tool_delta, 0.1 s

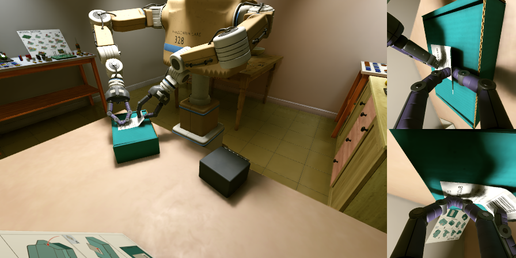R -283 374 618, 20 71 -68, 93 8 36, 0, tips 0 -3 144, 0 6 145. L -209 362 655, -68 69 -26, 64 72 25, 0, tips 0 7 145, 0 -6 146. Base. Camera 465, 1 54 84, 100 -2 0

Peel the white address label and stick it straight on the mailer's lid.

R506501504499501500500t500529481i500460469 L499498500483500500500t500502500i500498500 B500500500
